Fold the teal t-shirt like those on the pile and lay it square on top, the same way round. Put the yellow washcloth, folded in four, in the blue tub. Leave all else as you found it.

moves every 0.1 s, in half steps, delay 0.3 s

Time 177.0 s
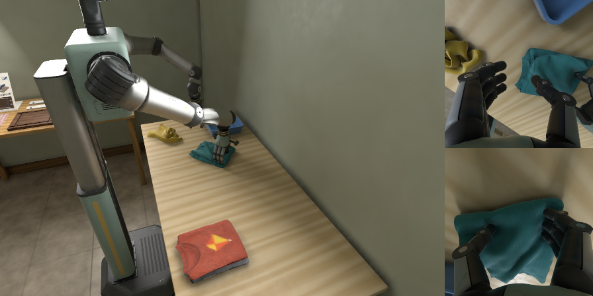C535 R500717544500600500453500412082t500449645i523549646m500549647r477549647e466618477 L460688582500600500595500469044t500532645i523470647m500470647r477470647e406585619

hold
Rm500500501
hold
Rt500501501 L499500499500498500500i500499500m500499500r500499500
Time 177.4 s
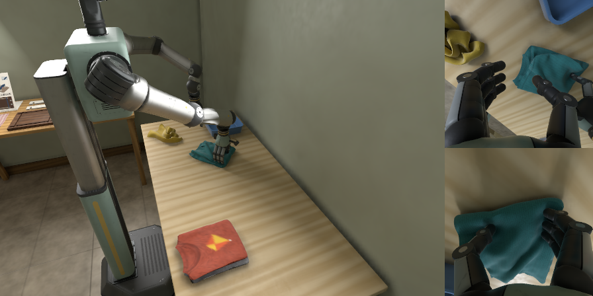C535 R500717544500600500453500412082t500449645i523549646m500549647r477549647e466618477 L460686580500600500597500475046t500533645i523469647m500469647r477469647e406584619

R499490493506502497500i500500501 L499498499500492500500
R499476493512502495500r500500499 L500498497500484500500t500501500r500498500
R498460491514504492500m500500499 L503498494500476500500i500499500m500499500r500499500
R498448489519504491500 L505498493500468500500t500502500i500498500m500498500r500499500
R498448486522504488500t500499499r500500501 L505498493500464500500r500499500
